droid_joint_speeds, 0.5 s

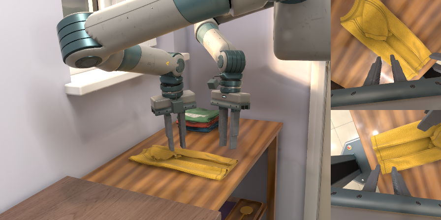R joints 78 13 -129 135 44 -66 72, 292 -29 852, 0 14 -99, 89 -45 -6, 34. L joints 74 27 -110 121 -119 70 -122, 425 63 862, 0 -9 -100, -68 -73 6, 26. Torso joints 828. Base. Camera -99 1024 1285, 48 -83 -27, -87 -49 -5

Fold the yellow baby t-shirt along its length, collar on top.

[-0.01, 0.01, -0.02, -0.02, -0.02, 0.02, -0.42, 0.74, -0.02, -0.01, -0.15, 0.21, -0.21, -0.04, -0.32, 0.79, 0.002, 0.000, 0.000, 0.000]
